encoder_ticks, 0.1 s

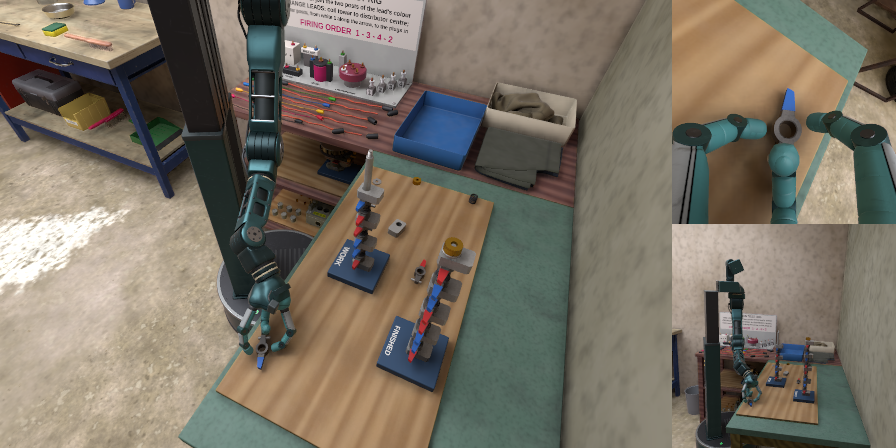R joints 98 28 55 53 -44 62, 39 -618 21, -18 -65 -73, -92 37 -10, 40, tips 0 -28 145, 30 17 153, 19 -11 99. Torso joints 703. Base. Camera 159 -1014 842, 7 68 -73, 100 -9 2
3166,2362,2676,2657,1552,2756,40,0,-28,145,30,17,153,19,-11,99,703,0,0,2048

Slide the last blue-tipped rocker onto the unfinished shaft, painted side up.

3167,2363,2668,2663,1556,2748,40,0,-28,145,30,17,153,19,-10,99,703,0,0,2048
